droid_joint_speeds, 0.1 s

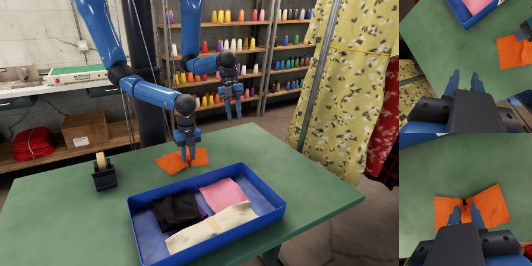R joints -34 13 72 0 -85 35, 438 23 36, 0 0 -100, -3 -100 0, 26. L joints 5 -14 123 2 -87 -50, 422 239 169, 37 0 -93, -65 -71 -26, 30. Torso joints 806. Base. Camera 1112 -232 548, -79 36 -49, 42 91 -1

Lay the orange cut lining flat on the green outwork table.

[-0.04, -0.09, 0.12, 0.00, -0.03, 0.04, 0.41, 0.00, 0.00, 0.00, 0.00, 0.00, 0.00, 0.68, 0.000, 0.000, 0.000, 0.00]
